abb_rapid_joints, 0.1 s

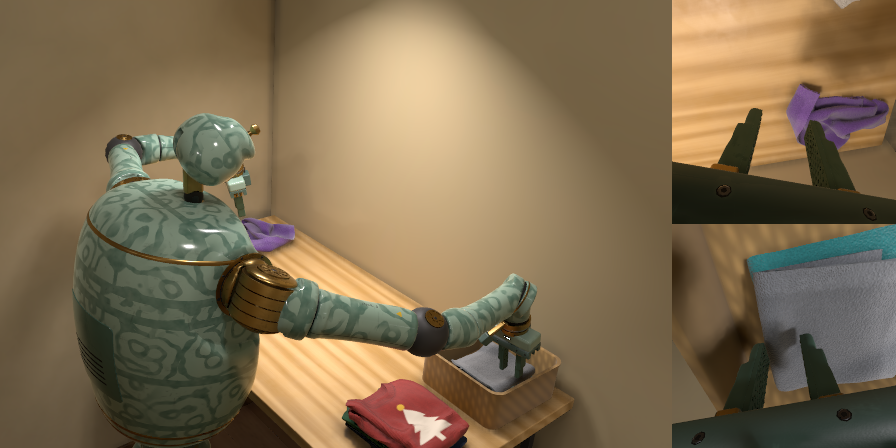R joints 76 32 -58 42 90 -94 30, 659 -384 84, 18 0 -98, -6 100 -1, 30. L joints 106 75 -102 88 112 -87 16, 511 510 184, 23 4 -97, 38 92 13, 40. Torso joints 319. Base. Camera -548 -1109 1041, 60 68 -42, 76 -64 6
T_ROB_R: MoveAbsJ [75.6,32.0,-57.9,42.5,90.4,-93.9,30.1], vmax, fine, tool0;
T_ROB_R: g_MoveTo 29.9;
T_ROB_L: MoveAbsJ [105.9,75.0,-102.3,88.1,112.1,-87.1,16.0], vmax, fine, tool0;
T_ROB_L: g_MoveTo 40.4;
Set_torso [319.3];
Set_base [0.0,0.0,0.0];

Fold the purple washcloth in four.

T_ROB_R: MoveAbsJ [76.1,32.5,-57.7,43.6,91.0,-95.3,31.2], vmax, fine, tool0;
T_ROB_L: MoveAbsJ [103.8,75.5,-101.3,87.2,111.2,-84.5,4.6], vmax, fine, tool0;
